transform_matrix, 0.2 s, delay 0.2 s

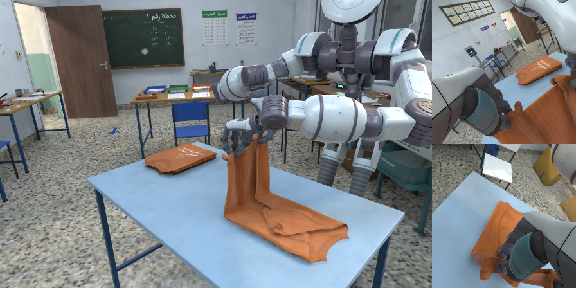R 594 -78 275, 0 -32 -95, 10 94 -32, 2, tips 20 41 154, 29 63 155, 5 63 154. L 765 -76 273, -1 -32 -95, -12 94 -32, 1, tips 20 -43 154, 32 -61 155, 6 -66 154. Base. Camera 1487 626 666, -63 -70 -34, -73 68 -4
right matrix: -0.995 0.098 -0.003 0.594 0.094 0.941 -0.324 -0.078 -0.028 -0.323 -0.946 0.275; gripper: 0.002; thumb: 0.020 0.041 0.154; index: 0.029 0.063 0.155; middle: 0.005 0.063 0.154
left matrix: -0.993 -0.116 -0.012 0.765 -0.106 0.941 -0.321 -0.076 0.048 -0.318 -0.947 0.273; gripper: 0.001; thumb: 0.020 -0.043 0.154; index: 0.032 -0.061 0.155; middle: 0.006 -0.066 0.154
base: 0.000 0.000 0.000

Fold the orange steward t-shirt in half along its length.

right matrix: -0.995 0.098 -0.003 0.594 0.093 0.941 -0.325 -0.071 -0.029 -0.323 -0.946 0.277; gripper: 0.000; thumb: 0.023 0.065 0.146; index: 0.029 0.051 0.150; middle: 0.006 0.057 0.152
left matrix: -0.993 -0.115 -0.011 0.765 -0.105 0.938 -0.331 -0.069 0.048 -0.328 -0.943 0.275; gripper: 0.000; thumb: 0.023 -0.067 0.146; index: 0.029 -0.047 0.149; middle: 0.006 -0.061 0.152
